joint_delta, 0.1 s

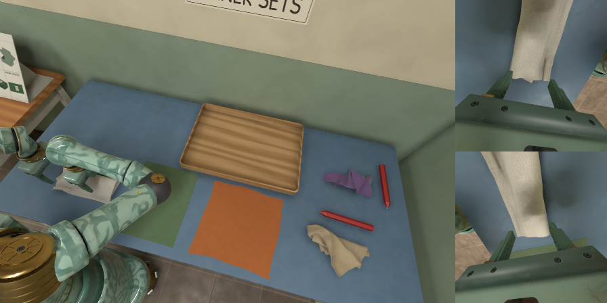R joints 68 26 -77 121 111 -129 47, 367 -69 80, 0 0 -100, 100 -4 0, 70. L joints 73 31 -82 124 106 -118 38, 365 89 75, 1 -2 -100, -100 3 -1, 74. Torso joints 286. Base. Camera 118 -584 874, 53 7 -85, 22 -97 5

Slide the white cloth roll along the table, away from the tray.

R508534506514508510517500 L477494523496473529475506 B500500500
